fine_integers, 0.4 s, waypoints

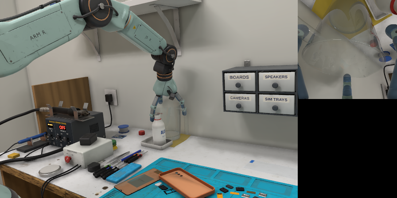R 703 23 901, 26 23 -94, -35 93 13, 138, tips 0 -77 147, 67 38 147, -67 38 147. Camera -174 -573 1147, 78 60 -18, 60 -80 -9
70335,2279,90131,-4788,27842,2615,13804,0,-7727,14687,6681,3815,14678,-6686,3789,14677

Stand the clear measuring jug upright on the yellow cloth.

68930,1542,94339,-4803,27767,2505,13800,0,-7716,14692,6712,3706,14714,-6705,3787,14666
